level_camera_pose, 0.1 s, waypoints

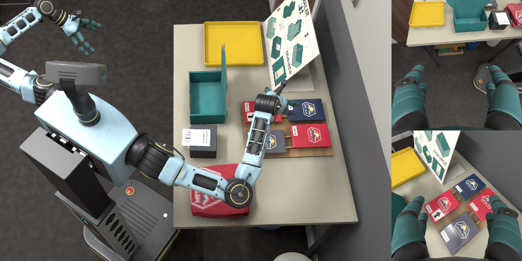R 294 1279 834, 38 74 55, 83 0 -56, 112, tips 19 -66 131, 19 66 131, -19 66 131, -19 -66 131. L -449 1248 1126, 65 76 -5, -8 0 -100, 112, tips 19 66 131, 19 -66 131, -19 -66 131, -19 66 131. Base. Camera 2328, -2 87 48, 100 2 0
R574820458538574555583500444112t500500500i500500500m500500500r500500500 L388812532565576495492500400112t500500500i500500500m500500500r500500500 B500500500

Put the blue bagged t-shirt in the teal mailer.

R573820459538574556583500444112 B516455582
